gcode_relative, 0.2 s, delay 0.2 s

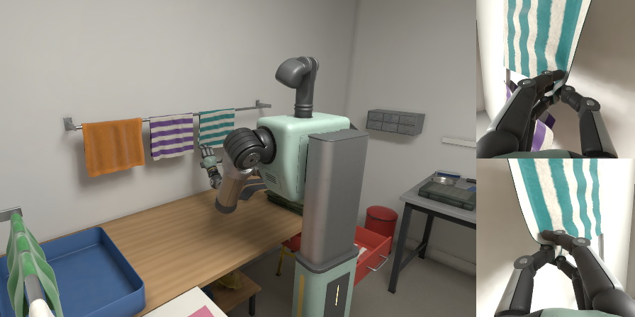R 793 -133 1128, 72 28 64, -59 -23 77, 0, tips 0 0 143, 23 -12 140, 0 13 150, -23 -12 140. L 769 63 1119, 76 -3 65, 65 -2 -76, 0, tips 0 8 146, 23 4 145, 0 -9 149, -23 1 145. Base. Camera -687 726 1550, 81 -50 -30, -52 -85 1

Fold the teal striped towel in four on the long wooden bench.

T1 G91 G1 X-3.4 Y-0.5 Z1.5 A0.0 B0.4 C0.1 S0.0
T2 G91 G1 X-4.5 Y-0.8 Z1.7 A-0.1 B0.4 C-0.1 S0.5
T2 M100 (thumb) 0.0 0.6 1.3
T2 M100 (middle) 0.0 1.0 -0.6
T2 M100 (ring) 0.0 -0.2 0.9
